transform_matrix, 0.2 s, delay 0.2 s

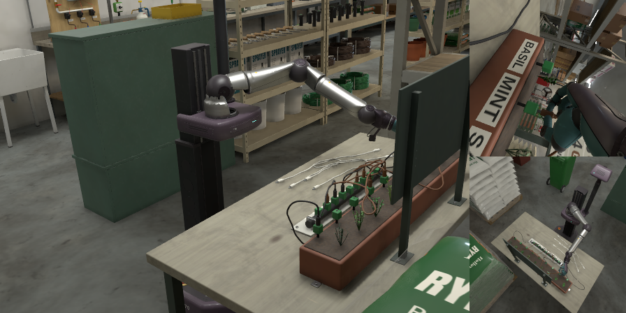R 777 332 155, 85 -35 -40, 40 92 4, 0, tips 16 36 106, 18 57 108, 6 45 63, -10 43 55, -22 42 51. Base. Camera 1397 -1397 845, -62 68 -38, 75 66 -6
matrix: -0.350 0.397 0.849 0.777 0.190 0.917 -0.350 0.332 -0.917 0.039 -0.397 0.155; gripper: 0.000; thumb: 0.016 0.036 0.106; index: 0.018 0.057 0.108; middle: 0.006 0.045 0.063; ring: -0.010 0.043 0.055; little: -0.022 0.042 0.051
base: 0.000 0.000 0.000

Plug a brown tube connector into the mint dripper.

matrix: -0.346 0.396 0.850 0.779 0.195 0.917 -0.348 0.330 -0.918 0.045 -0.395 0.149; thumb: 0.020 0.054 0.096; index: 0.022 0.040 0.096; ring: -0.010 0.044 0.055
